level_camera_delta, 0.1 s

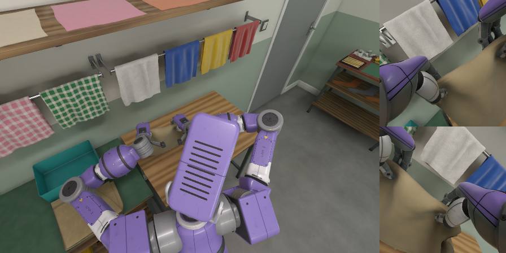R -57 755 653, -22 91 36, -48 -42 77, 3, tips 22 41 123, 26 61 126, 5 58 125, -12 55 122. L -203 754 604, -10 91 41, 22 42 -88, 4, tips 14 -42 122, 16 -61 125, 4 -60 125, -13 -57 122. Base. Camera 1052, 2 75 66, 100 -2 0

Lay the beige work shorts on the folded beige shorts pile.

R500499500500500500497t498532482i494478490m500489495r500498499 L500500500500500500496t506469483i503523491m501511495r501503499 B498516509
